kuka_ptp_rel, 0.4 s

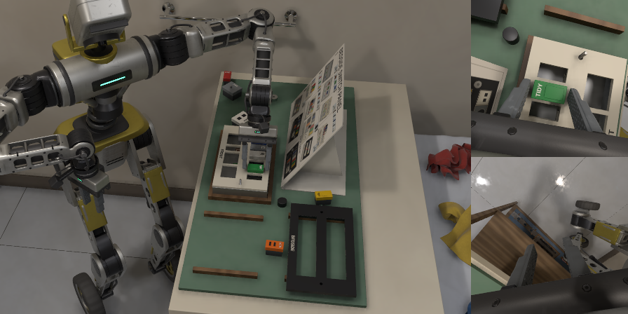R joints 95 55 -94 132 92 -88 -33, 320 -180 131, 0 0 -100, -94 -34 0, 40. L joints 105 88 -122 125 -98 49 -2, 384 302 76, 36 -29 -89, -64 -77 0, 57. Torso joints 401. Base. Camera 1451 -486 1311, -62 41 -67, 55 84 1

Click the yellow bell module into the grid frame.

L: PTP_REL {A1 2.31, A2 1.30, A3 3.52, A4 1.20, A5 3.33, A6 5.06, A7 -0.67}
